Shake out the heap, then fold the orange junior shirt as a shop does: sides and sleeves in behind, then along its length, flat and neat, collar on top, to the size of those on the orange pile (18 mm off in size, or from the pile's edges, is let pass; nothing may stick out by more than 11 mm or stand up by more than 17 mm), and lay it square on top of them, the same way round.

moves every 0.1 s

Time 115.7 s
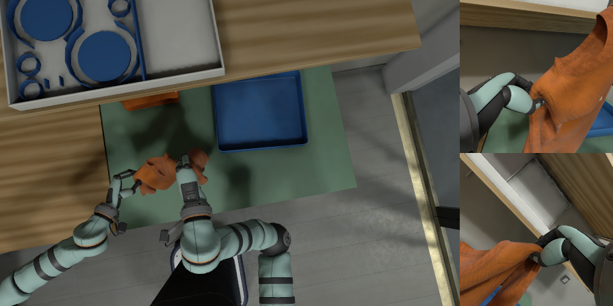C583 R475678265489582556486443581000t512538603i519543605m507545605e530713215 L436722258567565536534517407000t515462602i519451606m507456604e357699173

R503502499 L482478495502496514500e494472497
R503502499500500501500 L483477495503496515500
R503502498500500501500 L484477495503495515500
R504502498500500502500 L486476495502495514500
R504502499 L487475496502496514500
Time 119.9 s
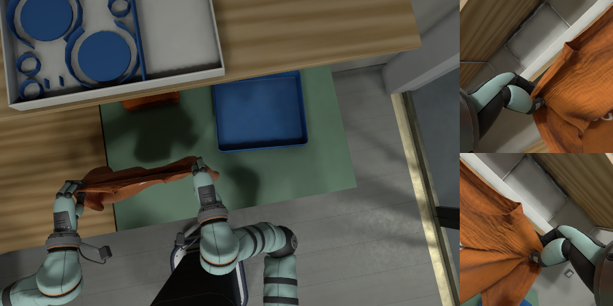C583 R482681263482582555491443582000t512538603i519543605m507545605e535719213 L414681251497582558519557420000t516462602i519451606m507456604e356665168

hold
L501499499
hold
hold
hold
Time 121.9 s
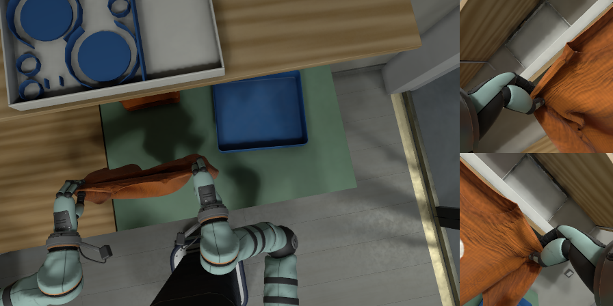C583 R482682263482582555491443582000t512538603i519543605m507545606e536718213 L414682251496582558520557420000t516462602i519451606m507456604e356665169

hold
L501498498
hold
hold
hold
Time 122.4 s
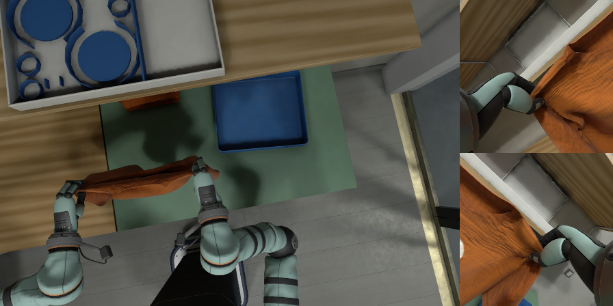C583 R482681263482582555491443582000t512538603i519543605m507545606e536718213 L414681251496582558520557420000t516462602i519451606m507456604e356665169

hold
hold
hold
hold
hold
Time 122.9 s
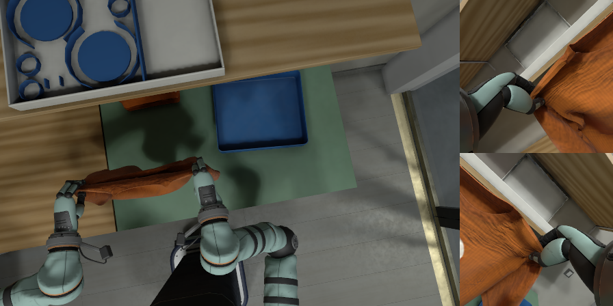C583 R482681263482582555491443582000t512538603i519543605m507545606e536718213 L414681251496582558520557420000t516462602i519451606m507456604e356665169

hold
hold
hold
hold
hold
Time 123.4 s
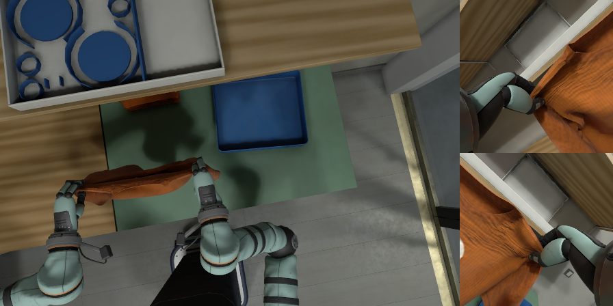C583 R482681263482582555491443582000t512538603i519543605m507545606e536718213 L414681251496582558520557420000t516462602i519451606m507456604e356665169

hold
hold
hold
hold
hold
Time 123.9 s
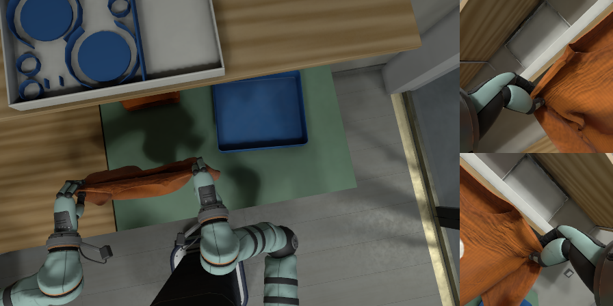C583 R482681263482582555491443582000t512538603i519543605m507545606e536718213 L414681251496582558520557420000t516462602i519451606m507456604e356665169

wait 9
B500499502
B500497508
B501494519
B502490530
B503486541
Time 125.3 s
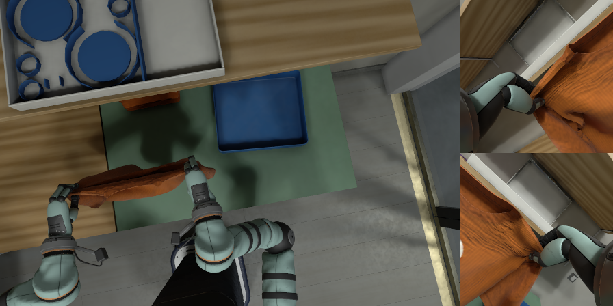C583 R478681264480582554487443581000t512538603i519543605m507545606e533718217 L410681249494582558523557421000t516462602i519451606m507456604e356665163

B503483550
B504481558
Rt506530481 B505479565
B505477570
B505475574
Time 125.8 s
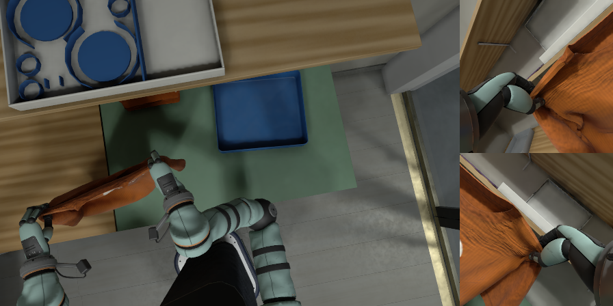C583 R455681267468582547468443576000t512538603i519543605m507545606e520718234 L393681236480582554541557429000t516462602i519451606m507456604e361665140

B506475576
B506475576
B506475573
B505476570
B505479565
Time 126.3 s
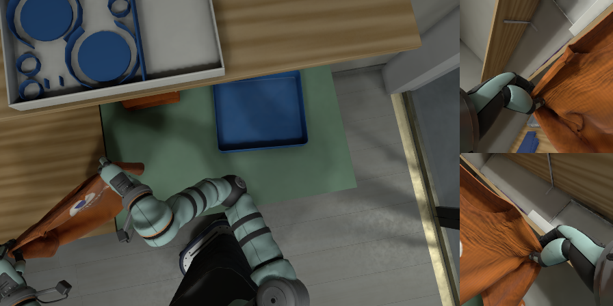C583 R428682263455582536448443564000t512538603i519542605m507546606e499718250 L377681215465582546560557444000t516462602i519451606m507456604e373665114

B505481559
B504483551
B502486543
B502489532
B502493521
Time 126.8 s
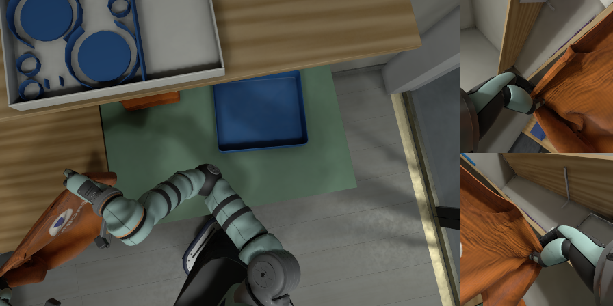C583 R411682256450582528437443553000t512538603i519542604m507546606e484718256 L370682201458582539569557455000t516462602i519451606m507457604e385665100

B501497510
hold
hold
hold
hold
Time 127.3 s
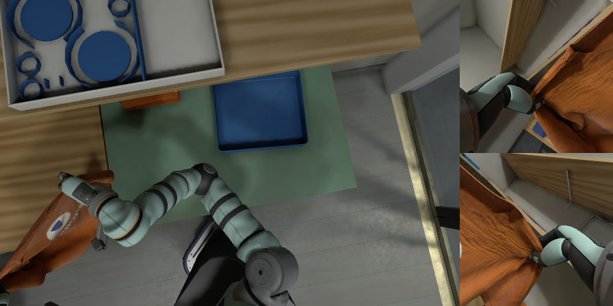C583 R409681255449582526436443551000t512538603i519542605m507546606e482718257 L369681198457582538570557457000t516462602i519451606m507457604e386665099

hold
hold
hold
hold
hold
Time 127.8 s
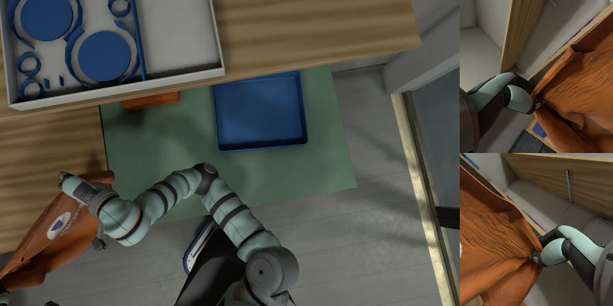C583 R409682255449582526436443552000t512538603i519542605m507545606e482718257 L369681198457582538570557457000t516462602i519451606m507457604e386665099

hold
hold
hold
hold
hold
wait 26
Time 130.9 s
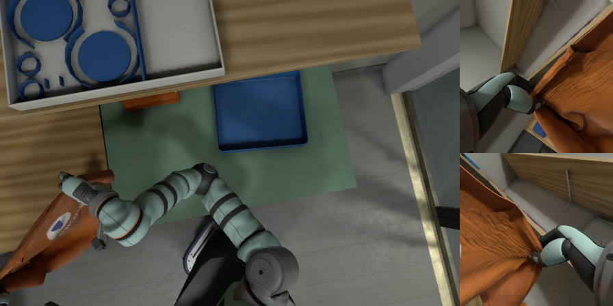C583 R409681255449582526436443552000t512538603i519542605m507545606e482718257 L369681198457582538570557457000t516462602i519451606m507457604e386665099

R499500502500499500500 L502500500500499500500
R495501506501498500500 L502502501500498500500
R492503509501497500500 L502503502500497501500
R488506512501496499500 L502505502499496501500
R485507515502495499500 L503507503499495500500
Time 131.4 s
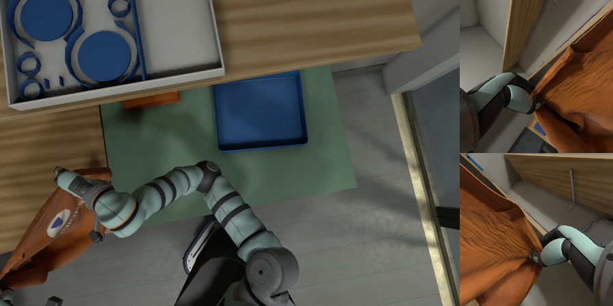C583 R405684259449582525433443548000t512538603i519542605m507545606e485718259 L370684199455582536571557460000t516462602i519451606m507457604e386665102

R483507515503494500500 L503507504499495500500
R481507515503494500500 L504507504499495501500
R480508514502494499500 L504508503499494501500
R480507512502494499500 L504508503500494500500
R480507511503494500500 L503507503500494500500
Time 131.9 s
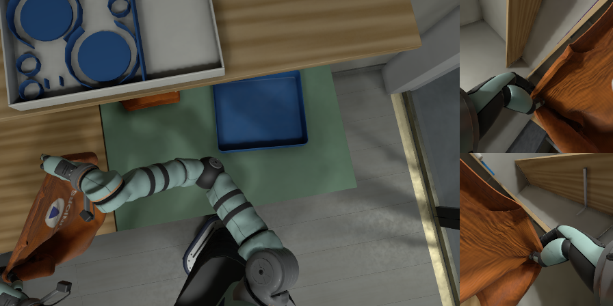C583 R393689267448582523427443538000t512538603i519542605m507545606e486716261 L371689201451582530575557467000t516462602i519451606m507457604e385666109

R480507510503494500500 L503506503499494500500
R479506510503494499500 L504506503499494500500
R478506509503493499500 L504506503499494500500
R478506507503493499500 L504507503498494500500
R477505506504493499500 L504507503498493500500
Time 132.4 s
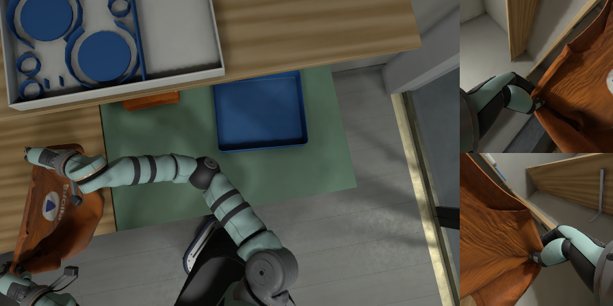C583 R381693272448582521422443526000t512538603i519542605m507545606e483712260 L372694203448583522579556475000t516462602i519451606m507457604e386667118

R476506505504493498500 L505506504498493500500
R476506503504493498500 L505505504498494499500
R475505502504493499500 L504505503498494499500
R477504501504494499500 L504505502499494500500
R481503500503495499500 L504504502499495500500
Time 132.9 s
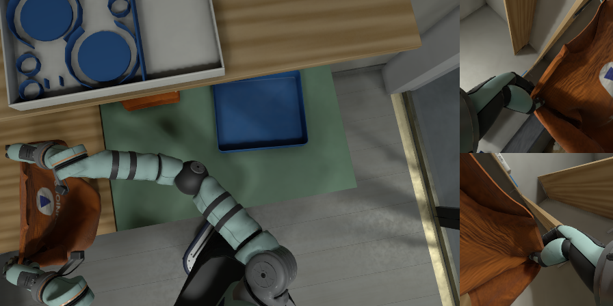C583 R367698275448583521417445512000t512538603i519542605m507545606e475705256 L373698206446584513582555483000t516462602i519451606m507457604e388667127

R486502500502496499500 L504502502499496500500
R491500499502498500500 L503500501499497500500
R496499499
hold
R501498499
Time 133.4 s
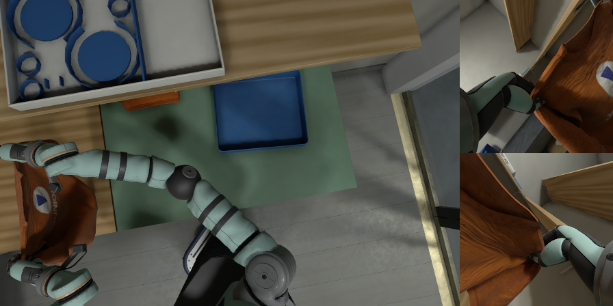C583 R362699275448583521416446507000t512538603i519542605m507545606e472702254 L374699207446584509582555485000t516462602i519451606m507457604e389666130

hold
hold
hold
hold
L502499498
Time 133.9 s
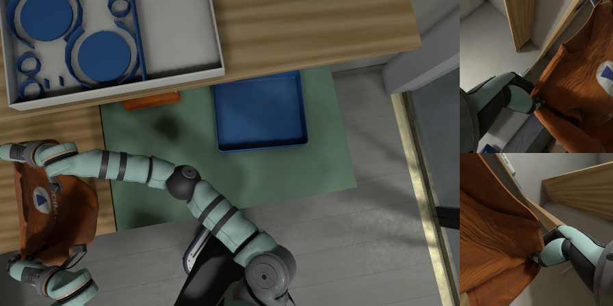C583 R362699275448583521416446507000t512538603i519542605m507545606e472701254 L374699207446584509582555485000t516462602i519451606m507457604e389666130

hold
hold
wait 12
R504497497 L502499499502500499500
R506496496 L503500499504501497500
R509495494499500500500 L505502499507502495500
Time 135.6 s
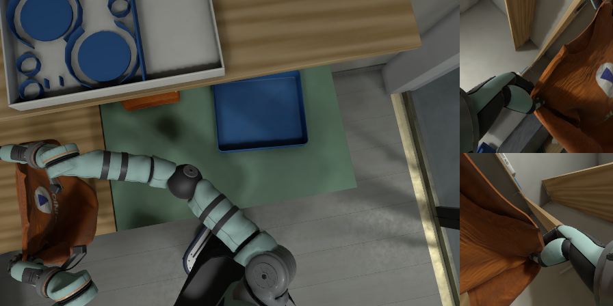C583 R363698274448583521416446508000t512538603i519542605m507545606e472702254 L375700207449585513584552487000t516462602i519451606m507457604e389667129

R511493492 L507504500509503494500
R513491491499501501500 L507506500510504493500
R514491491498502501500 L507508500511504492500
R513490490 L508509501512504492500
R513490491499501501500 L507509501512504492500
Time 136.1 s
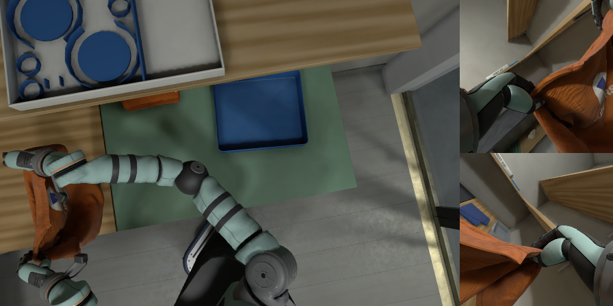C583 R369694270448583520417445510000t512538603i519542605m507545606e476705257 L379704208462587532590543490000t516462602i519451606m507457604e386672124

R513491491498501501500 L506510501512504491500
R512490491498501500500 L506512501512504491500
R511490492498501500500 L505513502512505492500
R511490492498501501500 L504514503512505492500
R511489492498501501500 L503515505512505492500
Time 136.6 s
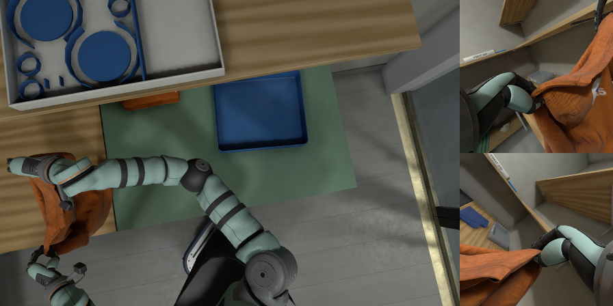C583 R375690265447583518418444514000t512538603i519542605m507545606e479707259 L381712210480582554595530491000t516462602i519451606m507457604e383682116

R510488492498501501500 L501517507512506492500e498519488
R510488492498501501500 L500519510512506492500e499520491
R510489492498501501500 L499520511512506492500e500523493
R509489493498501501500 L498519512512506492500
R509489494498501501500 L498518513512506492500e503530496
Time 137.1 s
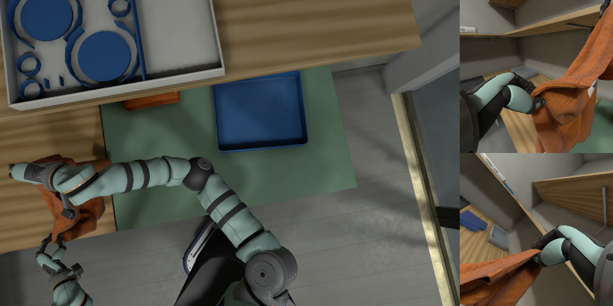C583 R380684261445582516420443518000t512538603i519542605m507545606e480707260 L381723218501567574597516484000t516461602i519451606m507457604e383694111

R508490494498501501500 L499517514512506493500e505536497
R507491494498501501500 L499516514512505493500e507537498
R507492495 L499514514512506492500e508535499
R506493496499500500500 L499512514512507493500
R505494497 L499512515512508493500
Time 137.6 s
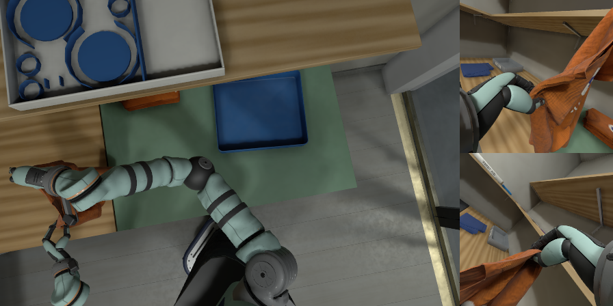C583 R383680259445582515420443521000t512538603i519542605m507545606e480706260 L381732227519548585597507475000t516461602i519451606m507456604e386712110

R505493497 L499511516511508493500
R505493497 L499510517511508493500t502473483
R505494497 L500509518511508493500
R504495498 L500507516510507494500
R503496499 L500505514509505495500
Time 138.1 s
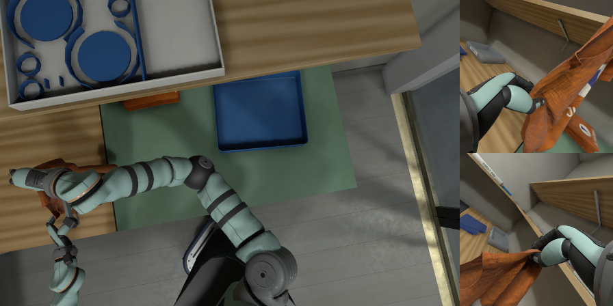C583 R385678258445582514420443521000t512538603i519542605m507545606e480705261 L380737237537528589592501461000t516461602i519451606m507456604e390721115

L500504511507504496500
R502497499 L500502507505503497500
hold
hold
L502499499
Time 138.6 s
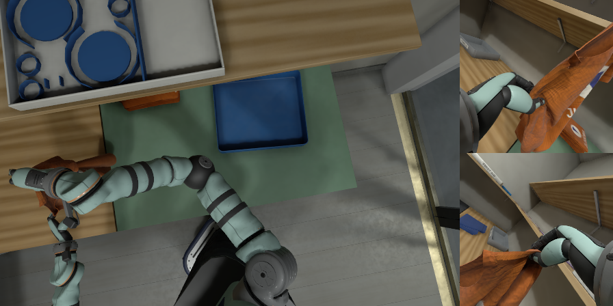C583 R385678258445582514420443521000t512538603i519542605m507545606e480705261 L380738239541521589591500458000t516461602i519451606m507456604e393725118

hold
hold
hold
L500498500
R500498498 L500497500
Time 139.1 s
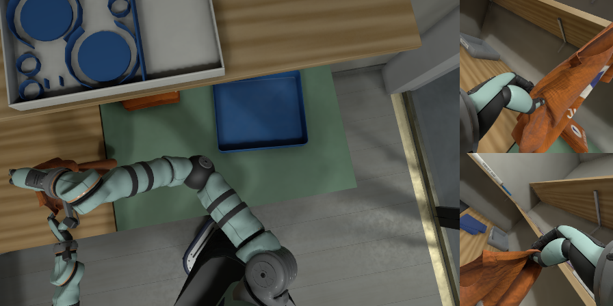C583 R385678258445582514420443521000t512538603i519542605m507545606e480705261 L380738240541521589591500458000t516461602i519451606m507456604e393725118

hold
hold
hold
hold
hold
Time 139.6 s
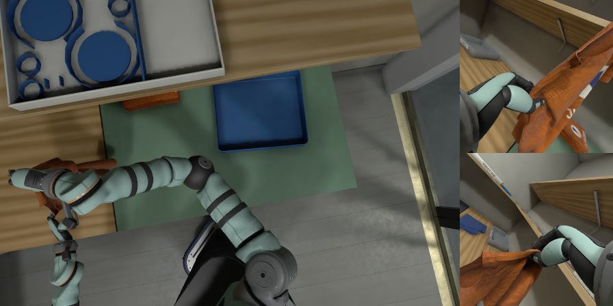C583 R385678257445582514420443521000t512538603i519542605m507545606e480705260 L380738240541521589591500458000t516461602i519451606m507456604e393725118

hold
Lt501481490i498520491m497507496
Lt498497499i498508497m497499499
Lt497510502i500499499m498494501
Lt498512502i501498499m499492501
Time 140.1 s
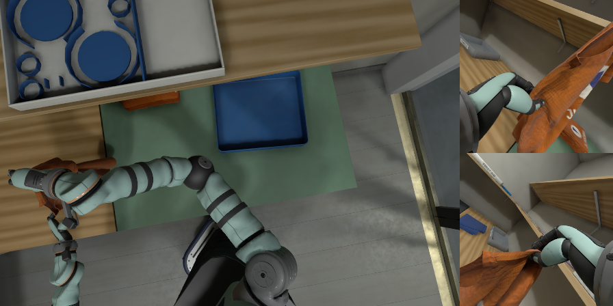C583 R385678257445582514420443521000t512538603i519542605m507545606e480705260 L380738240541521589591500458000t514465603i517451605m504453604e393725118

Lt498513502m499492501
Lt499507501m500496500
Lt500502501m500499501
Lt500503500i500496500m500497500
Lt500504500i500495500m500496500
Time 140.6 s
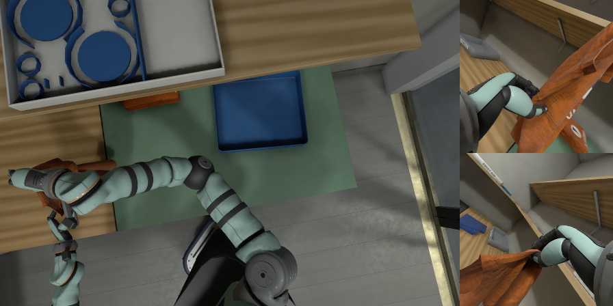C583 R385678257445582514420443521000t512538603i519542605m507545606e480705260 L380738240541521589591500458015t512475604i518447605m503447605e393725118

hold
hold
Lt500502500i500497500m500497500
Lt500505500i500494500m500494500
hold
hold
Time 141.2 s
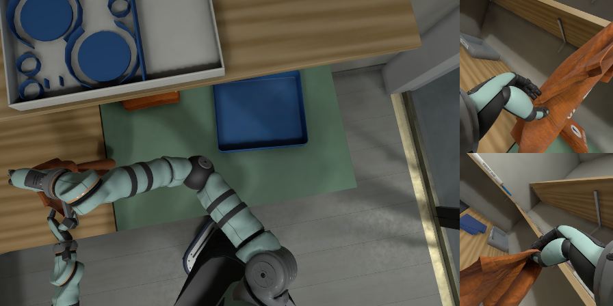C583 R385678257445582514420443521000t512538603i519542605m507545606e480705260 L380738240541521589591500458029t512481604i518440605m503440605e393725118

hold
hold
hold
hold
hold
hold
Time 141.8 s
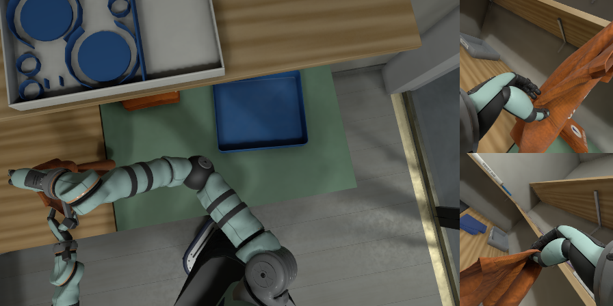C583 R385678257445582514420443521000t512538603i519542605m507545606e480705260 L380738240541521589591500458032t512482604i518438605m503438605e393725118

L500498497
L499498495
L498497492
L497496489
L496495487
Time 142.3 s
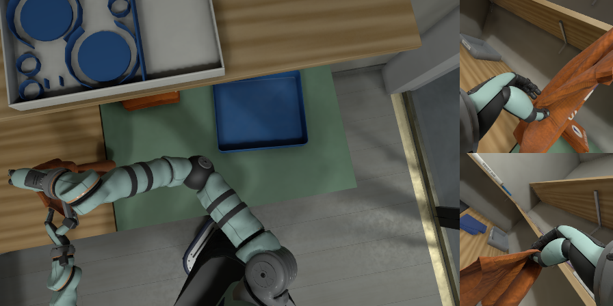C583 R385678257445582514420443521000t512538603i519542605m507545606e480705260 L378737236541521589591500458032t512482604i518438605m503438605e392724115

L495495487
L495496487
L497496489
L498496491
L499497494
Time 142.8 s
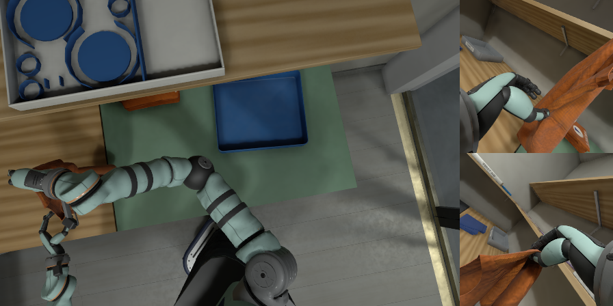C583 R385678257445582514420443521000t512538603i519542605m507545606e480705260 L376736230541521589591500458032t512482604i518438605m503438605e390722109

L500498497
hold
hold
hold
hold
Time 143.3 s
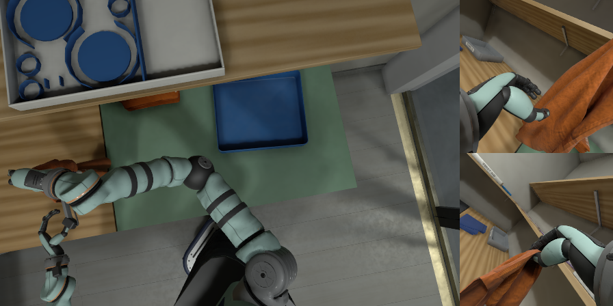C583 R385678257445582514420443521000t512538603i519542605m507545606e480705260 L376736230541521589591500458032t512482604i518438605m503438605e390722109

L501498499
hold
hold
hold
hold
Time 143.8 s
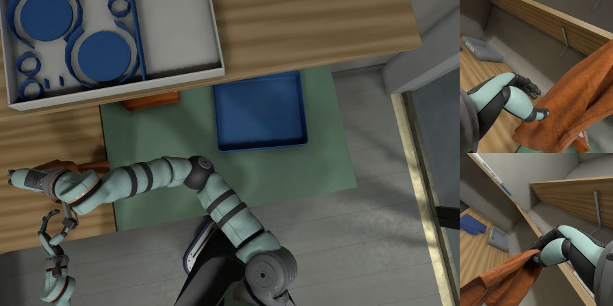C583 R385678257445582514420443521000t512538603i519542605m507545606e480705260 L375735230541521589591500458032t512482604i518438605m503438605e390722109

hold
hold
hold
hold
hold
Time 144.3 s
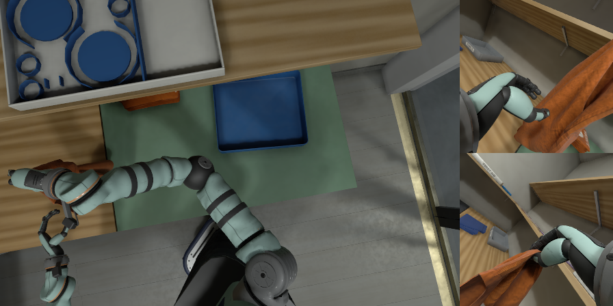C583 R385678257445582514420443521000t512538603i519542605m507545606e480705260 L375735230541521589591500458032t512482604i518438605m503438605e390722109

hold
hold
hold
hold
hold
